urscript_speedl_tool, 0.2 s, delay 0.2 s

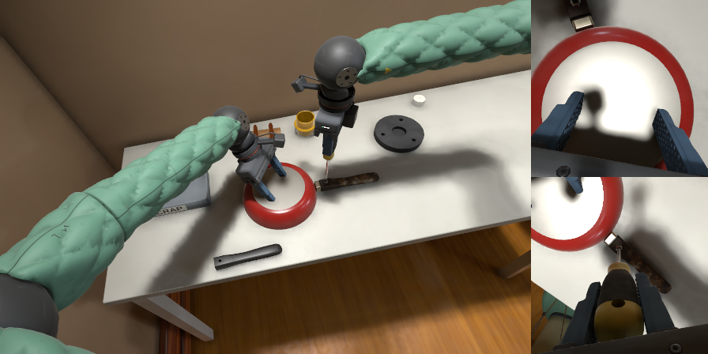R 98 534 467, 0 100 0, 41 0 91, 33. L -36 654 444, 42 89 -17, -38 0 -92, 71. Base. Camera 716, -8 81 58, 100 10 0

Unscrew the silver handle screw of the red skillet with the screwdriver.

speedl(in_tool([-0.003, -0.003, -0.020, 0.01, 0.00, 1.43]), a=5) # right
rq_move(255) # right
speedl(in_tool([0.000, 0.000, 0.000, 0.00, 0.00, 0.00]), a=5) # left
rq_move(91) # left
set_base([0.000, 0.000, 0.00])
